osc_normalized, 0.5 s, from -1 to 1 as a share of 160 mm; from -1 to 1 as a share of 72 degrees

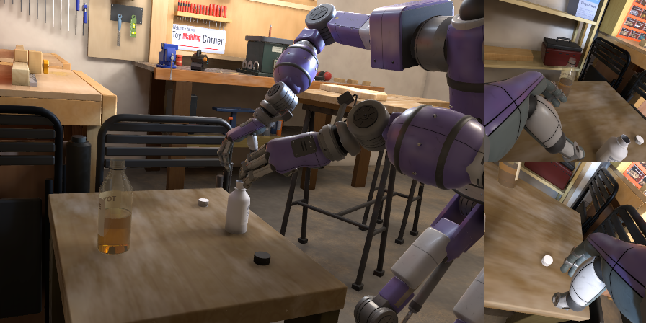R 386 -423 108, 0 0 -100, 96 -27 0, 37, tips 15 22 124, 21 73 125, 4 74 125, -12 74 122. L 496 -76 195, -4 -73 -68, -100 5 0, 78, tips 15 -1 125, 21 -93 126, 4 -93 125, -12 -94 122. Camera 924 650 410, -44 -87 -23, -90 43 11

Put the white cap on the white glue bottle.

[0.479, -0.002, -0.110, 0.001, -0.003, 0.064, 0.19, 0.000, 0.000, 0.000, 0.000, 0.000, 0.000, 0.000, 0.000, 0.000, 0.000, 0.000, 0.000, -0.073, -0.221, -0.310, -0.202, 0.011, -0.015, -0.63, 0.000, 0.000, 0.000, 0.000, 0.000, 0.000, 0.000, 0.000, 0.000, 0.000, 0.000, 0.000]
